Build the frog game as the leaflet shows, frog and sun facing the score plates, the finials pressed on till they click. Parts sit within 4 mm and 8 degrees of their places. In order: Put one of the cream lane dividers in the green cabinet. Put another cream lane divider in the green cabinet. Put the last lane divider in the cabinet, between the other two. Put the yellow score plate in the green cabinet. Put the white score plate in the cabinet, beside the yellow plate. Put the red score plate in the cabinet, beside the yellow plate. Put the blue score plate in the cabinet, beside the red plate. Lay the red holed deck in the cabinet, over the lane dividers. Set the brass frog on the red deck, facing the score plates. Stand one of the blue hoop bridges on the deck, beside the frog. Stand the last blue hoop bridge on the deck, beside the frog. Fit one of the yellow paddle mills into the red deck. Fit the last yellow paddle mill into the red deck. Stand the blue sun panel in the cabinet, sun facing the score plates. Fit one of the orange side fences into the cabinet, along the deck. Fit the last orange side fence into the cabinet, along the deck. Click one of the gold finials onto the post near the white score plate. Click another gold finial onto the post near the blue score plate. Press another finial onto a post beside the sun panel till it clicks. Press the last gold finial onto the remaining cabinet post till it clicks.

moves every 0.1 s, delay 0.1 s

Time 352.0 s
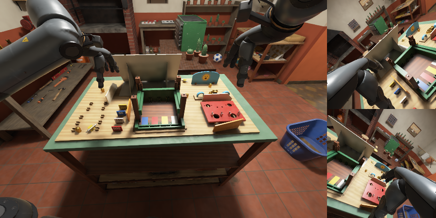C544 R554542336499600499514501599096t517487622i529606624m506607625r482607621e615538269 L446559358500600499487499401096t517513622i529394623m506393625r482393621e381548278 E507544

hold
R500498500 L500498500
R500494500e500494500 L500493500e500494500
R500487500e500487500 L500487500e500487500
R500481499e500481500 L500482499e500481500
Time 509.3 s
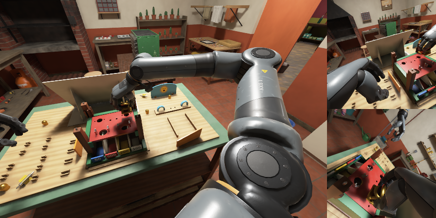C540 R449588363494597524405502468036t517520624i526572625m506573625r487542556e556531336 L386575309541591512530499405030t516476624i526430625m506430625r487460566e379540189 E461540

R468515493
R487525497
R499520500
hold
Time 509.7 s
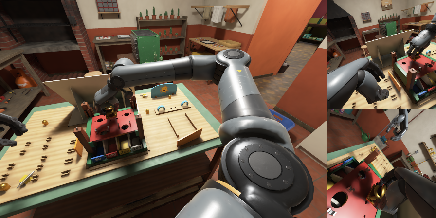C539 R437594361494597525405502468036t517520624i526572625m506573625r487542556e549534339 L386576309541591512530499405030t516476624i526430625m506430625r487460566e380540190 E461540

hold
hold
hold
hold
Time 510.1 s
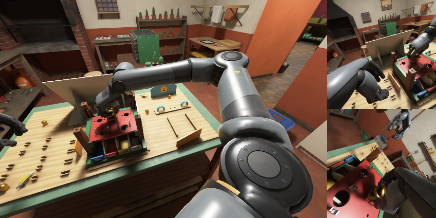C539 R437596361493597525405501468036t517520624i526572625m506573625r487542556e549535339 L386576309541591512530499405030t516476624i526430625m506430625r487460566e379540190 E461540

hold
hold
hold
hold
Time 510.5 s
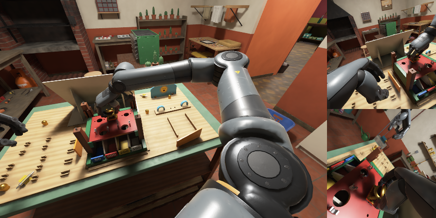C540 R437596361493597525405501468036t517520624i526572625m506573625r487542556e549535339 L386576309541591512530499405030t516476624i526430625m506430625r487460566e379540189 E461540

R500498499
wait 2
R501502500499500501500
R501505500
R501507500499500501500
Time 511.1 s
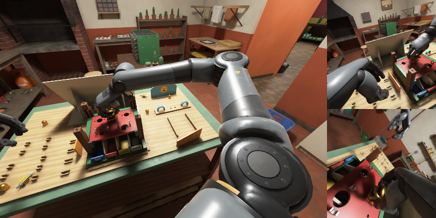C540 R437597361492597524405500468036t517520624i526572625m506573625r487542556e549536339 L386576309541591512530499405030t516476624i526430625m506430625r487460566e379540190 E461540

R500507500
R500506500t505538486r500501500
R500505499
hold
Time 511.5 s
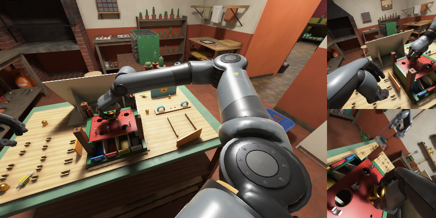C540 R437600361492597523405500468036t517520624i526572625m506573625r486543556e549537339 L386576309541591512530499405030t516476624i526430625m506430625r487460566e379540189 E461540

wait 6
R500501500t502520495i499490498m500490497
Rt501500500i500499500m500499500
Rt500499500i500501500m500501500
Rt500499500i500502500m500502500
R501501500t500499500i500502500m500502500
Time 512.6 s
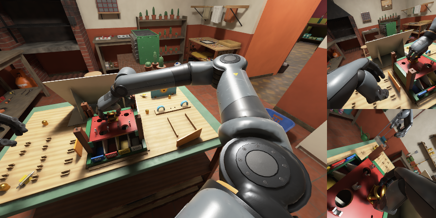C539 R437600361492597523405500468039t517518624i526573625m506574625r486543556e549537340 L386576309541591512530499405030t516476624i526430625m506430625r487460566e379540190 E461540

Rt500498500i500503500m500503500
Rt500493500i501507500m500507500r500499504
Rt500496500r500497506
Rt500498500i500502500m500502500r500497507
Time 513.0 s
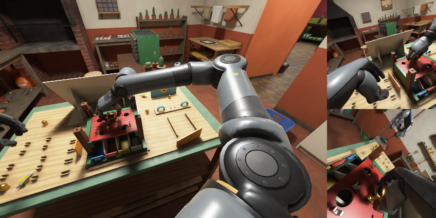C539 R437601361492597523405500468049t517514624i526579625m506580625r487542558e549537340 L386576309541591512530499405030t516476624i526430625m506430625r487460566e379540190 E461540

Rt500501500m500498500r500499505
R500491500r500500504
R500475500t500501500
R507466501500505500500t500505500i500495500m500494500r500500502e510485495
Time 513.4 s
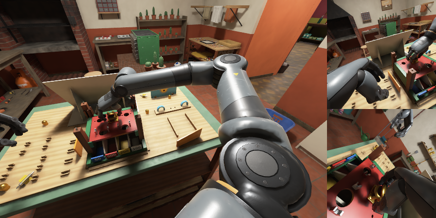C540 R437598361492597523405500468050t517513624i526579625m506580625r487540565e549536339 L386576309541591512530499405030t516476624i526430625m506430625r487460566e379540190 E461540

R521468503500514501500t500510500e524481490
R534479506501521501500t500505500i499495500m500494500
R542494508501526501500t500504500i499494500m500495500
R543503509501529502500t500499500i500499500m500499500
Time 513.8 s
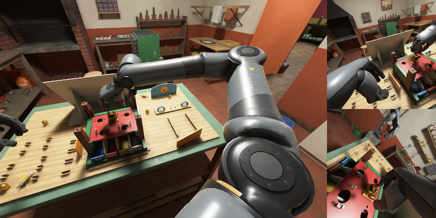C539 R446587363495597525401499486037t517520624i526575625m506574625r487540566e558531336 L386576309541590512530499405030t516476624i526430625m506430625r487460566e380540190 E461540

R543506510500530502500t500510498i500495499m500495498r500500499
R542506512500530502500t500501500i500498500m500498500r500500501
R540506515501530502500t500507499i500495499m500495499r500500499
R537506519501529501500t501517496i499490498m500491498r500500498
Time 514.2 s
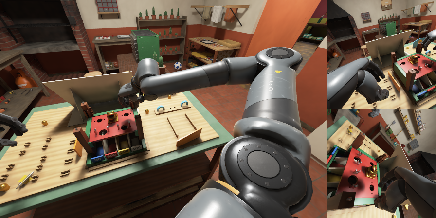C539 R467589368505596527406495535028t517525623i526570625m506569624r487540566e576530326 L386576309541591512530499405030t516476624i526430625m506430625r487460566e379540190 E461540

R535506524501529501500t500499500i500501500m500501500r500500501
R532506529501530501500r500500501
R530506533502530500500
R528506537502530500500
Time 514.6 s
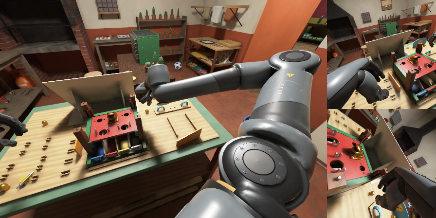C539 R481591377513596524427493568023t517528623i525568624m506568624r487540566e579531324 L386576309541591512530499405030t516476624i526430625m506430625r487460566e379540190 E461540

R525506541502530500500
R524509543502529500500e483505513
R523515543502529500500
R521524538502526500500
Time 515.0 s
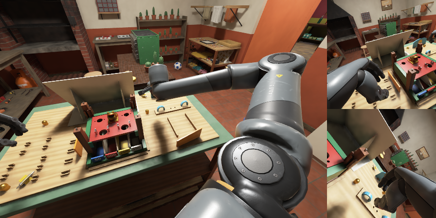C539 R493594394523596519463491593029t517524623i526570625m506570624r487540567e575533328 L386576309541591512530499405030t516476624i526430625m506430625r487460566e379540190 E461540

R516535528501519500500
R510541518501512500500
R505540508501506500500
R501530502
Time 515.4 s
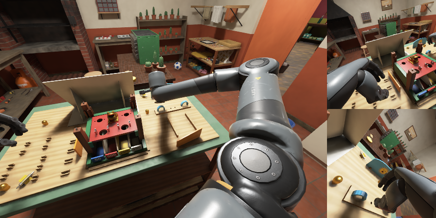C540 R501610406528595513494489599029t517524623i526570625m506570624r487540567e566541334 L386576309541591512530499405030t516476624i526430625m506430625r487460566e379540189 E461540

R500514500
hold
hold
hold
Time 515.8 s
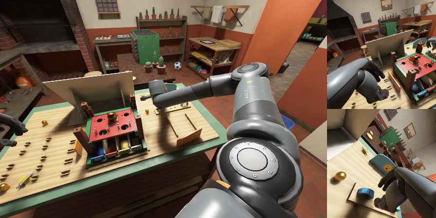C539 R501616407528595513494488599029t517524623i526570625m506570624r487540567e566542335 L386576309541591512530499405030t516476624i526430625m506430625r487460566e379540190 E461540

hold
hold
hold
R500506500500500499500
R500513500501500499500
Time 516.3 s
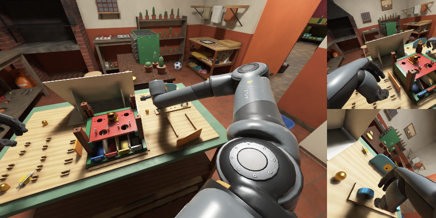C539 R501616407528595513494488599029t517524623i526570625m506570624r487540567e565543335 L386576309541591512530499405030t516476624i526430625m506430625r487460566e379540190 E461540

R500516500e494504503
R499513500
R499507500500500500500
hold
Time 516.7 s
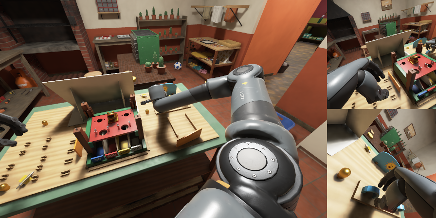C540 R501622407529595514494488599029t517524623i526570625m506570624r487540567e564544336 L386576309541591512530499405030t516476624i526430625m506430625r487460566e379540190 E461540

hold
Rt500502500i500498500m500497500
Rt500504500i500495500m500495500
hold
Rt500504500i500495500m500495500
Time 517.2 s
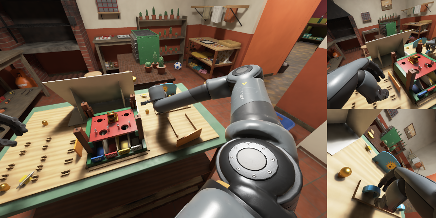C539 R501622407529595514494488599026t517525623i525568625m506567624r487540567e564544336 L386576309541591512530499405030t516476624i526430625m506430625r487460566e379540190 E461540

Ri500495500m500495500
Rt500503500i500495500m500495500
Rt500503500i500495500m500495500
Rt500503500i500495500m500495500
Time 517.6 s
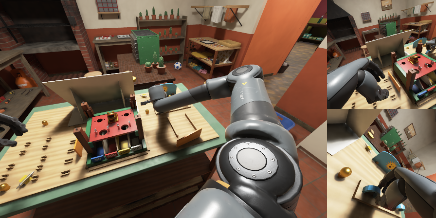C539 R501622407529595514494488599015t517530623i525561625m506560625r487540567e564544336 L386576309541591512530499405030t516476624i526430625m506430625r487460566e379540190 E461540

Rt500503500i500495500m500495500
Rt500504500m500495500
Rt500499500i500500499m500495500
Rt500504499i500496499m500499499
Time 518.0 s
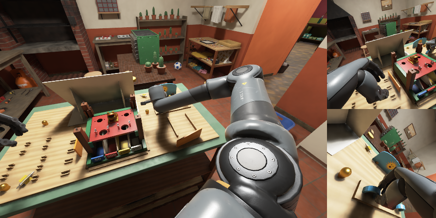C539 R501622407529595514494488599009t517531624i524558625m506555625r487540567e564544336 L386576309541591512530499405030t516476624i526430625m506430625r487460566e379540190 E461540

Rt501511497i499492498m500497498r500500498
Rt502518494i499489497m500495496r500500497
R500498500t502518494i499488496m500494497
R500490500t503517494i499486494m500494497r500500497
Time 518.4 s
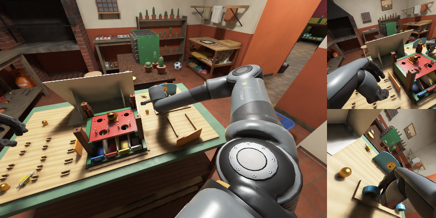C539 R501622407529595514494488599004t516534623i524558626m506551623r487540565e564544336 L386576309541591512530499405030t516476624i526430625m506430625r487460566e379540190 E461540

R501483500t503516495i499485494m500497499r500500497
R501487499i499484494
Rr500500497
R500499500
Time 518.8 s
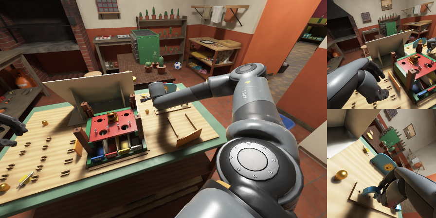C539 R501617407529595514494488599000t515536623i525559626m506547621r487540561e565543335 L386576309541591512530499405030t516476624i526430625m506430625r487460566e379540190 E461540

hold
Rt505515495r500501498
hold
R499491499
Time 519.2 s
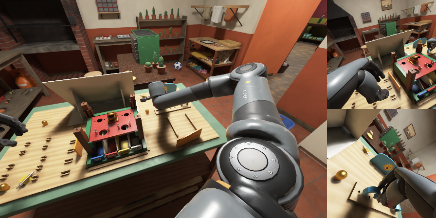C540 R501617407529595513494488599000t515536623i525559626m506547621r487541558e565542335 L386576309541591512530499405030t516476624i526430625m506430625r487460566e379540190 E461540

R499477498r500501499
R495463494
R490453486501501500500
R482453476501501501500
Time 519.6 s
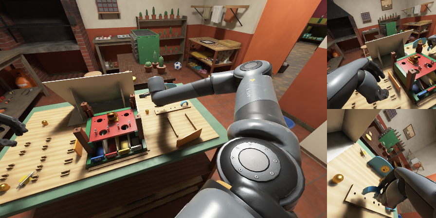C540 R500608406529595514494488599000t516536623i525559626m506546621r487542557e566540334 L386576309541591512530499405030t516476624i526430625m506430625r487460566e379540189 E461540

R475462467501501501500e494487500
R470472461501501501500e488490503
R466479457501501502500e483495506
R463484457500502502500e477497509
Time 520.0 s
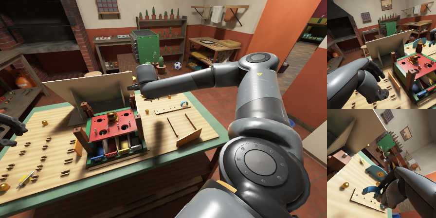C539 R488590391527595515496485599000t516536623i525559626m506546621r487542557e563534335 L386575309541591512530499405030t516476624i526430625m506430625r487460566e379540190 E461540

R460485459501502502500e468499511
R457486464e463499511
R453485468501501502500e457497509
R449484474501502502500
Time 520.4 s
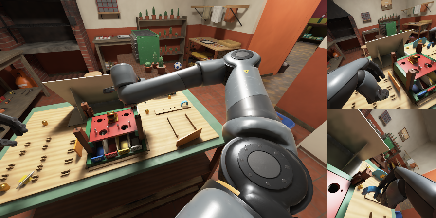C539 R472585376525596516498484599000t516536623i525559626m506546621r487542557e552534338 L386576309541591512530499405030t516476624i526430625m506430625r487460566e379540190 E461540

R447485479501502502500
R446486484501501502500
R445487488501501502500e446492494
R446493490502501503500e448488489
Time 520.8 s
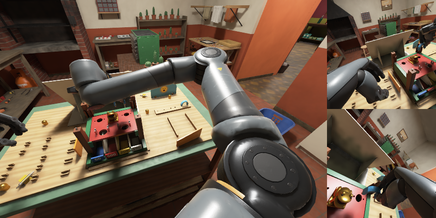C539 R450578366522596517501482598000t516536623i525559626m506546621r487542557e530533340 L386575309541591512530499405030t516476624i526430625m506430625r487460566e379540190 E461540

R449503491e452496487
R459519493501500502500t506515495i499483494r500501499e460508489
R473533496
R486539499501500501500
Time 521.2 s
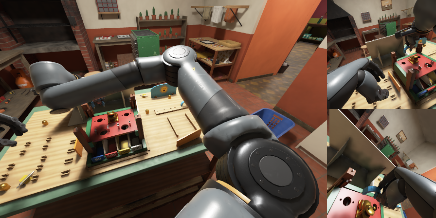C539 R426581362520596519503480598001t517535623i525559626m506546621r486543557e507534335 L386576309541591512530499405030t516476624i526430625m506430625r487460566e380540190 E461540

R495539500
R499528500500500501500
R501513500
hold
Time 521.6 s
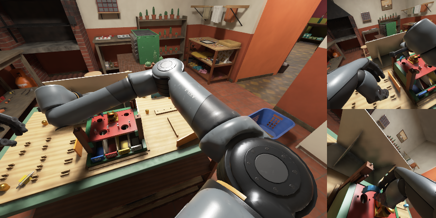C540 R424595362520596519504480598001t518535623i525559626m506546620r486543556e504540334 L386575309541591512530499405030t516476624i526430625m506430625r487460566e379540189 E461540

hold
hold
hold
hold
hold
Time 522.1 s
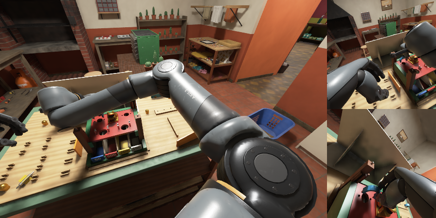C540 R424595362519596519504480598001t518535623i525559626m506546620r486543556e504540335 L386575309541591512530499405030t516476624i526430625m506430625r487460566e379540190 E461540

R500501499500497500500
R501502499500494500500
R501503499499492500500
R501504499499493500500t503515495i499483493
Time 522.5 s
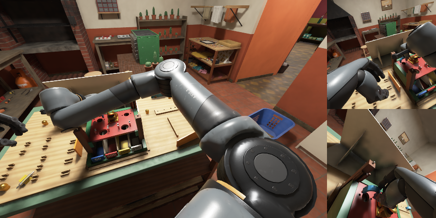C539 R424596362518596520498480598001t518535623i525559626m506546620r486543556e506540335 L386575309541591512530499405030t516476624i526430625m506430625r487460566e379540190 E461540

R501502499500496500500
R500501499
R500504499
R500507500
